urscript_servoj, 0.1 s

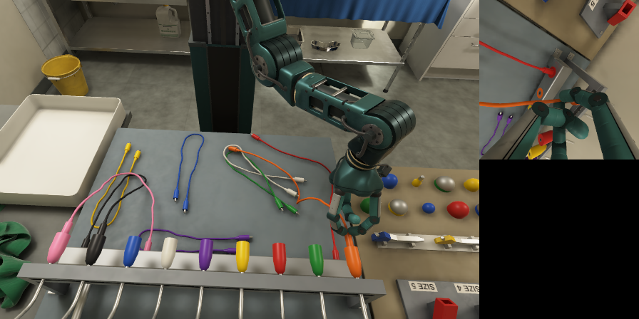R joints -38 35 68 2 -106 39, 542 298 996, 59 -1 -81, 81 0 59, 16, tips 0 30 106, 8 5 147, -9 5 147. Torso joints 824. Base. Camera 780 68 1526, -61 0 -79, -3 100 3
servoj([-0.6610, 0.6117, 1.1861, 0.0422, -1.8564, 0.6749])
rq_move(227)
set_thumb([0.000, 0.030, 0.106])
set_index([0.008, 0.005, 0.147])
set_middle([-0.009, 0.005, 0.147])
set_torso([0.824])
set_base([0.000, 0.000, 0.0000])

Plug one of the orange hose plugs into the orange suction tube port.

servoj([-0.6567, 0.6207, 1.1694, 0.0406, -1.8437, 0.6717])
rq_move(202)
set_index([0.019, 0.011, 0.145])
set_middle([-0.020, 0.011, 0.145])
set_base([0.000, 0.000, -0.0003])
